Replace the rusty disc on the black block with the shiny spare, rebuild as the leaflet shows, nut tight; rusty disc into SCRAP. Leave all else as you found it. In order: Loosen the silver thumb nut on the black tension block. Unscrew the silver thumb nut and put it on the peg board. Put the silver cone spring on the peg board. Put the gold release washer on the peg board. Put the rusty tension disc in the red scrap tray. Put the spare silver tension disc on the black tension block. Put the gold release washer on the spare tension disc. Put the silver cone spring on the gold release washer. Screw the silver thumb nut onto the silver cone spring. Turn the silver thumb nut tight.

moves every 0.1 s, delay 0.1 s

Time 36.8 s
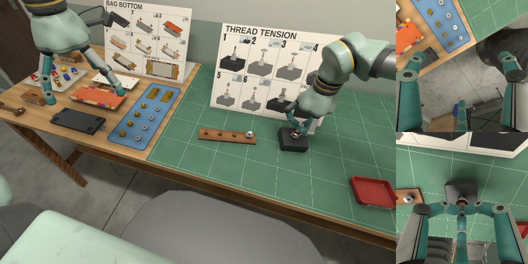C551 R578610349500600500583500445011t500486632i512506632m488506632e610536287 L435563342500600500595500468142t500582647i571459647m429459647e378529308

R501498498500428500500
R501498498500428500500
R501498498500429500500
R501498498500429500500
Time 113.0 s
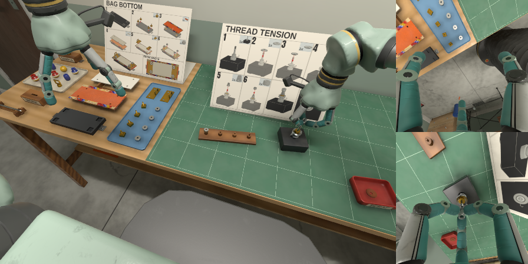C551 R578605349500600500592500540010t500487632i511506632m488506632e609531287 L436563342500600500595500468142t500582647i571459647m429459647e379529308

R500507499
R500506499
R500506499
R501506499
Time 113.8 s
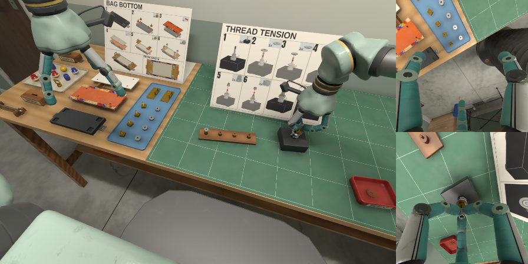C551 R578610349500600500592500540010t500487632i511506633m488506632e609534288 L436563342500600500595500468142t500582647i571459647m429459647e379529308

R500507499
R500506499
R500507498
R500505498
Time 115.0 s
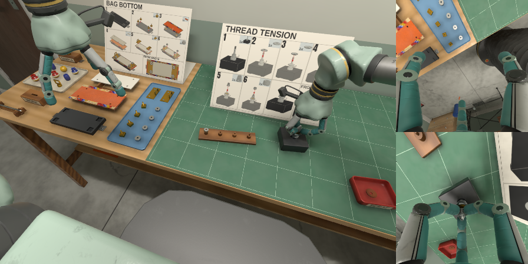C551 R578614349500600500592500540012t500486632i512506633m487507633e609536288 L436563342500600500595500468142t500582647i571459647m429459647e379529308

R500476499i504502500m497502500
R497473499i503502500
R491473500t500499501i502502500
R478479501t500499501
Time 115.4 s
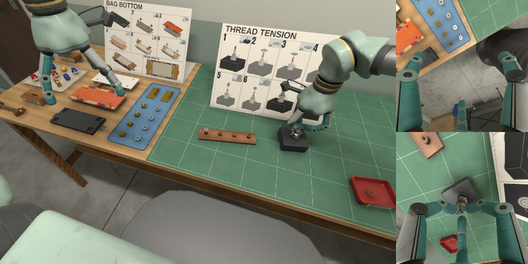C551 R578608349500600500592500540020t500482632i516508633m484509633e609532287 L436563342500600500595500468142t500582647i571459647m429459647e378529308

R464487503
R450497504
R440504505
R435508505
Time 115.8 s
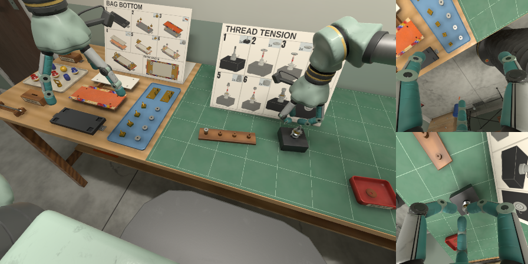C551 R568603351500600500592500540022t500481633i517509633m484509633e603529291 L435563342500600500595500468142t500582647i571459647m429459647e378529308

R434509506
R434510506
R434510506
R433511506
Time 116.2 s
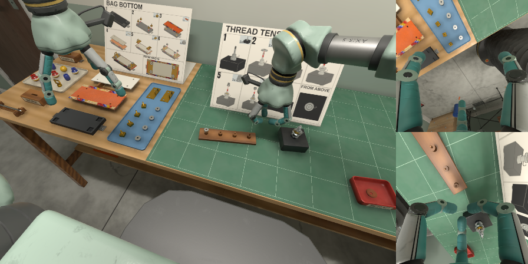C551 R547606353500600500592500540022t500481633i517509633m484509633e591531299 L436563342500600500595500468142t500582647i571459647m429459647e379529308

R433510506
R433510506
R435511505
R441512504
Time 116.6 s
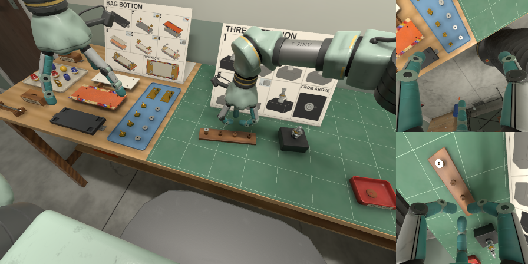C551 R526610355500600500592500540022t500481633i517509633m484509633e574535306 L436563342500600500595500468142t500582647i571459647m429459647e379529308

R450513503
R464514502
R476513501
R488511500
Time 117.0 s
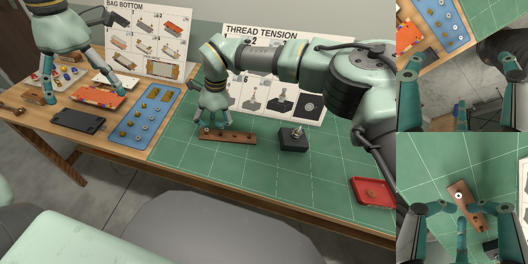C551 R508614357500600500592500540022t500481633i517509633m484509633e558540309 L436563342500600500595500468142t500582647i571459647m429459647e379528308

R495508499
hold
hold
hold
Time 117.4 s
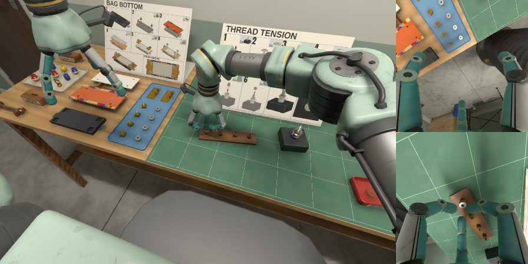C551 R505618357500600500592500540022t500481633i517509633m484509633e555542309 L436563342500600500595500468142t500582647i571459647m429459647e379528308

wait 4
R501502499t500498500i501501500m498501500
R501506499
R502512499m499501500
R501515498
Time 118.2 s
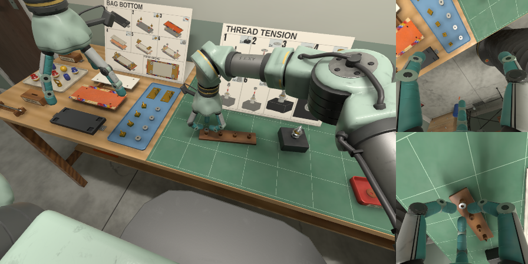C551 R505619357500600500592500540024t500480633i517510633m483510633e555543309 L436563342500600500595500468142t500582647i571459647m429459647e379528308

R501515498
R501513498
R501510498
R501507498
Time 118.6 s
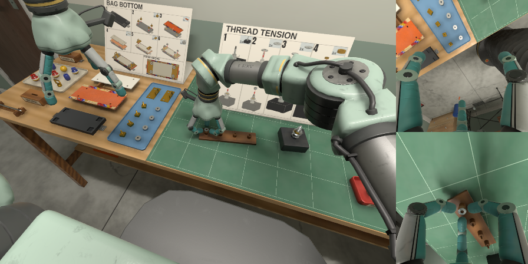C551 R505624357500600500592500540025t500479633i518510633m482510633e555546310 L436563342500600500595500468142t500582647i571459647m429459647e379528308

hold
hold
hold
hold
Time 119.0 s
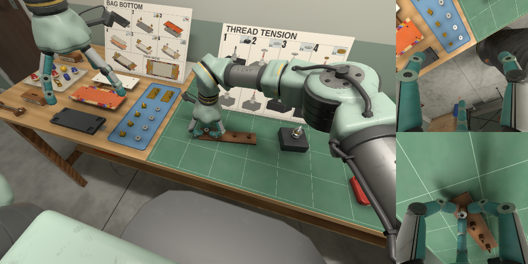C551 R505626357500600500592500540025t500479633i518510633m482510633e555548310 L436563342500600500595500468142t500582647i571459647m429459647e379528308

Rt500506500i495497500m504497500
hold
Rm504497500
Rt500504500i495497500m505497500
Rt500504500i495497500m505498500
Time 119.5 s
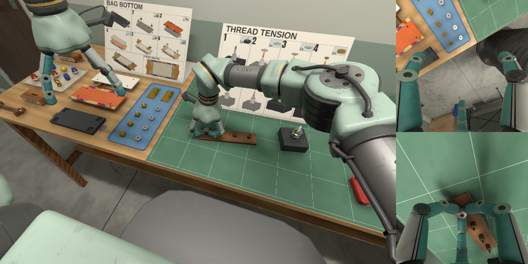C551 R505626357500600500592500540015t500485633i513508633m486508633e555548310 L436563342500600500595500468142t500582647i571459647m429459647e379528308

Rt500500499i499499499m501500499
Rt500501498i497498496m503498497
Rt500503496i494496494m506497495
Rt500505497i492496494m507496495
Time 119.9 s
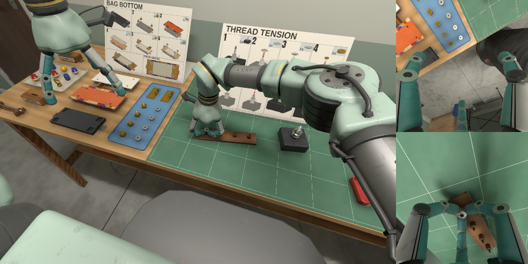C551 R505626357500600500592500540012t500486632i512507633m487507632e555548310 L436563342500600500595500468142t500582647i571459647m429459647e379528308

Ri493496496
hold
hold
R500496499
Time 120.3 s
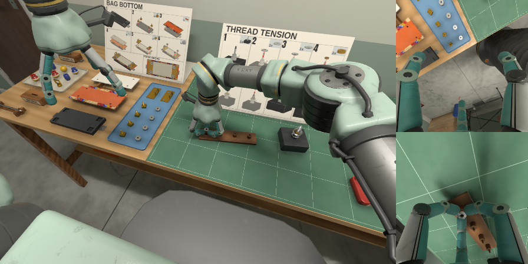C551 R505626357500600500592500540011t500487632i511507632m488506632e555548310 L436563342500600500595500468142t500582647i571459647m429459647e379528308

R500492499
R500487499
R501482498
R506478497
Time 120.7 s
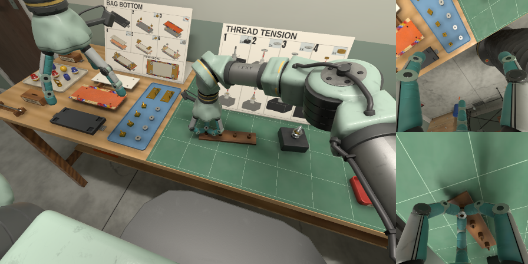C551 R505624357500600500592500540011t500487632i511507632m488506632e554547310 L436563342500600500595500468142t500582647i571459647m429459647e379528308

R513474497
R527472496500499500500
R543473494
R558476492
